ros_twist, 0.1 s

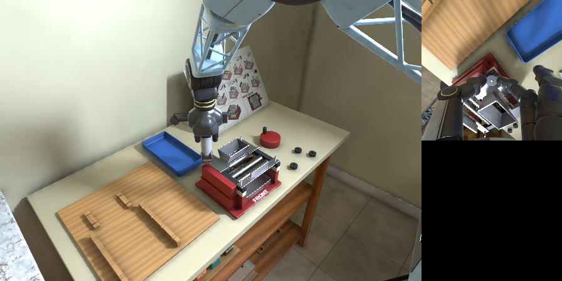R 718 37 131, 0 0 -100, 62 -78 1, 20, tips 0 -23 175, 30 95 177, 0 20 178, -30 94 176. Base. Camera 274 587 697, 50 -64 -59, -80 -60 -3

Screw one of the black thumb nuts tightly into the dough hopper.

twist: {linear: {x: 0.001, y: 0.002, z: -0.011}, angular: {x: 0.00, y: 0.00, z: 0.00}}
gripper: {position: 0.006}
thumb: {thumb_x: 0.000, thumb_y: -0.121, thumb_z: 0.055}
index: {index_x: 0.000, index_y: 0.000, index_z: 0.000}
middle: {middle_x: 0.000, middle_y: 0.184, middle_z: 0.099}
ring: {ring_x: 0.000, ring_y: 0.000, ring_z: 0.000}
cmd_vel: {linear: {x: 0.000, y: 0.000}, angular: {z: 0.00}}
